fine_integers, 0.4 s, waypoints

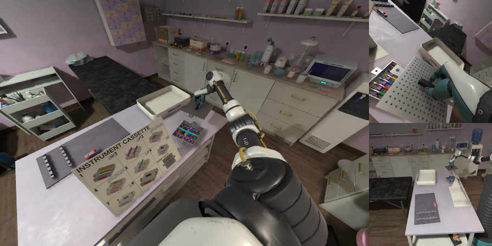R 500 -553 210, -4 10 -99, 95 32 0, 1, tips 15 36 125, 16 59 125, 7 45 63, -10 43 56, -22 41 51. Base. Head -40 45. Camera 54 -59 712, 54 -45 -71, -64 -77 0
49999,-55313,20985,-17748,-24805,-936,100,1538,3591,12453,1571,5928,12514,680,4455,6266,-1029,4316,5602,-2194,4138,5118,0,0,0,-6995,7869

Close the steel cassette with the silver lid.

51662,-51265,8454,-17791,-24849,-925,0,1759,5299,11847,1863,4266,11857,677,4455,6256,-1065,4270,5556,-2121,4054,5183,-3,-2,0,-6993,7868
